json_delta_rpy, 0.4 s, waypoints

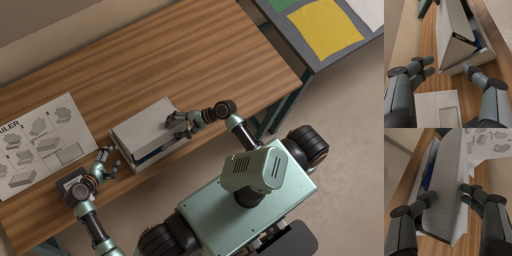R 462 -66 956, 37 72 -58, 73 16 66, 43, tips 0 -30 145, 12 29 147, -12 32 147. L 486 178 973, 38 -78 -50, -65 16 -74, 48, tips 0 33 145, 12 -32 147, -12 -32 146. Base. Camera -25 294 2476, 27 -26 -93, -57 -82 6

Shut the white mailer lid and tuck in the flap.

{"right": {"position": {"x": -2.0, "y": -0.4, "z": -7.7}, "rotation": {"roll": 0.4, "pitch": -2.5, "yaw": 0.0}, "thumb": {"thumb_x": 0.0, "thumb_y": -1.0, "thumb_z": 0.0}, "index": {"index_x": 0.0, "index_y": -1.4, "index_z": -0.2}, "middle": {"middle_x": 0.0, "middle_y": -1.3, "middle_z": -0.3}}, "left": {"position": {"x": 0.3, "y": 0.2, "z": -0.2}, "rotation": {"roll": 0.1, "pitch": 0.0, "yaw": 0.0}, "grip": 0.39, "thumb": {"thumb_x": 0.0, "thumb_y": 0.2, "thumb_z": 0.0}, "index": {"index_x": 0.0, "index_y": -0.3, "index_z": 0.0}, "middle": {"middle_x": 0.0, "middle_y": 0.4, "middle_z": 0.1}}, "base": {"forward": 0.1, "left": 0.1, "turn_left": 0.0}}
